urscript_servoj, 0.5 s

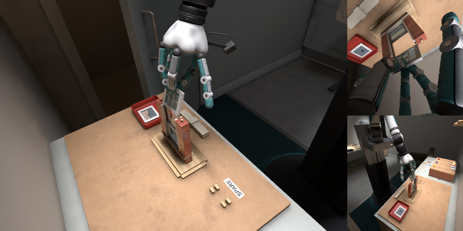R joints 13 29 111 35 22 -58, 639 -78 247, 39 13 -91, 89 22 41, 3, tips 0 -9 147, 94 -30 143, 6 8 148, -5 8 148, -89 -29 145. Torso joints 860. Camera 747 347 551, -16 -72 -67, -94 31 -11
servoj([0.2265, 0.5142, 1.9429, 0.6059, 0.3832, -1.0063])
rq_move(250)
set_thumb([0.000, -0.009, 0.147])
set_index([0.094, -0.030, 0.143])
set_middle([0.006, 0.008, 0.148])
set_ring([-0.005, 0.008, 0.148])
set_little([-0.089, -0.029, 0.145])
set_torso([0.860])

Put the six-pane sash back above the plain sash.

servoj([0.2067, 0.5129, 1.9656, 0.5463, 0.3213, -0.9395])
rq_move(255)
set_thumb([0.001, 0.005, 0.139])
set_index([0.095, -0.031, 0.143])
set_middle([-0.001, 0.000, 0.142])
set_ring([0.004, -0.006, 0.137])
